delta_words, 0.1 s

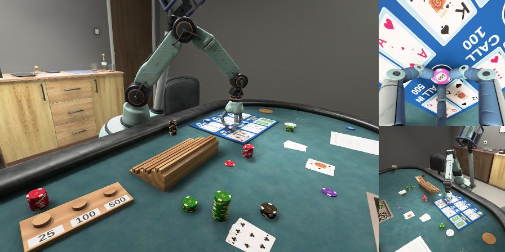R 246 374 996, -1 100 0, 89 1 -46, 31, tips 0 -25 132, 20 12 132, -20 11 132. Base. Camera 1148, 2 35 94, 100 -5 0

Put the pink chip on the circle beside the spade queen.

R right 1 down 3 close 15t500503499i497497498m504499498 B500500500
